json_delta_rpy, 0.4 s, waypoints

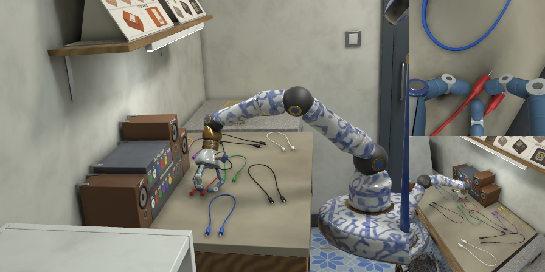R 598 193 7, 4 54 -84, 89 36 27, 22, tips 0 -19 132, 17 10 132, -17 10 132. Base. Camera 29 1586 687, 35 -89 -30, -94 -34 -8

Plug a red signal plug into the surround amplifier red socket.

{"arm": {"position": {"x": 0.8, "y": -0.5, "z": -3.3}, "rotation": {"roll": 0.5, "pitch": -0.1, "yaw": 0.0}, "grip": 0.10, "thumb": {"thumb_x": 0.0, "thumb_y": 4.0, "thumb_z": 1.0}, "index": {"index_x": -4.0, "index_y": -2.0, "index_z": 0.6}, "middle": {"middle_x": 4.0, "middle_y": -2.5, "middle_z": 0.8}}, "base": {"forward": -1.0, "left": -0.6, "turn_left": 0.0}}
